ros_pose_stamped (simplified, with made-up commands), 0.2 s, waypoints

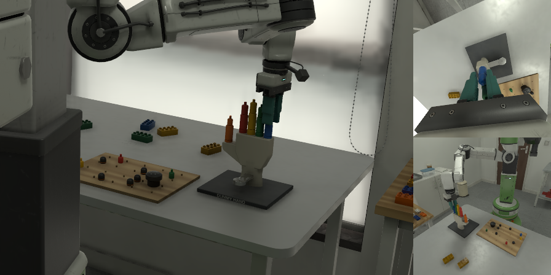R 813 -313 204, 0 0 -100, -88 47 0, 24. Base. Camera -857 -366 651, 95 12 -29, 15 -99 6
pose: {position: {x: 0.8135, y: -0.3127, z: 0.2041}, orientation: {x: -0.514, y: 0.858, z: -0.001, w: 0.002}}
gripper: {position: 0.0237}
base: {forward: 0.0000, left: 0.0000, turn_left: 0.000}

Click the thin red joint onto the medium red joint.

pose: {position: {x: 0.8128, y: -0.3123, z: 0.2197}, orientation: {x: -0.514, y: 0.858, z: -0.001, w: 0.002}}
base: {forward: 0.0001, left: 0.0001, turn_left: 0.000}
